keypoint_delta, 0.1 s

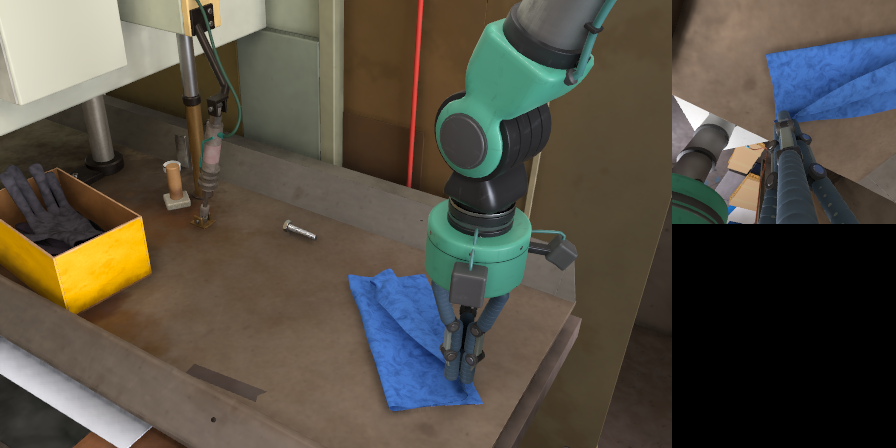R 140 564 579, 0 100 0, -69 0 72, 4. Camera 610, 0 54 84, 100 0 0

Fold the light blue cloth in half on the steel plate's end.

R517522500497501503503501497
